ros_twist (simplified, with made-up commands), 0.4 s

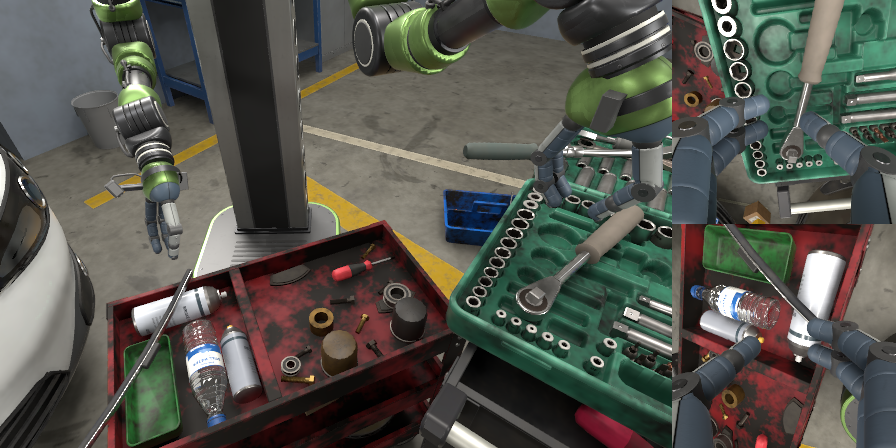R 466 -84 699, 47 0 -88, -69 -62 -37, 37, tips 0 -28 145, 12 27 146, -12 27 146. L 647 487 938, -4 6 -100, 76 65 1, 24, tips 0 21 145, 12 -20 147, -12 -20 146. Camera 990 221 1205, -75 0 -66, 1 100 -1

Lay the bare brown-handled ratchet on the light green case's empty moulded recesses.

right_twist: {linear: {x: 0.000, y: 0.000, z: 0.000}, angular: {x: 0.00, y: 0.00, z: 0.00}}
right_gripper: {position: 0.037}
right_thumb: {thumb_x: 0.000, thumb_y: 0.000, thumb_z: 0.000}
right_index: {index_x: 0.000, index_y: 0.000, index_z: 0.000}
right_middle: {middle_x: 0.000, middle_y: 0.000, middle_z: 0.000}
left_twist: {linear: {x: -0.023, y: -0.010, z: 0.023}, angular: {x: 0.00, y: 0.00, z: 0.04}}
left_gripper: {position: 0.025}
left_thumb: {thumb_x: 0.000, thumb_y: 0.000, thumb_z: 0.000}
left_index: {index_x: 0.000, index_y: 0.000, index_z: 0.000}
left_middle: {middle_x: 0.000, middle_y: 0.000, middle_z: 0.000}
